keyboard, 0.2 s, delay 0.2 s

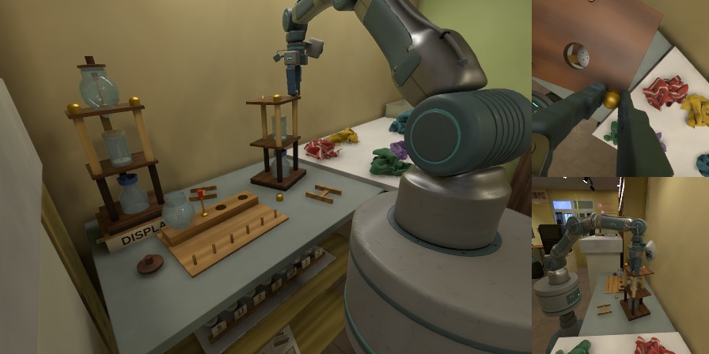R 114 97 1031, 0 100 0, 45 0 89, 25. Base. Camera 453, -2 41 91, 100 6 0

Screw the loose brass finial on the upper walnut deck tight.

> d1 s2 e11 z10
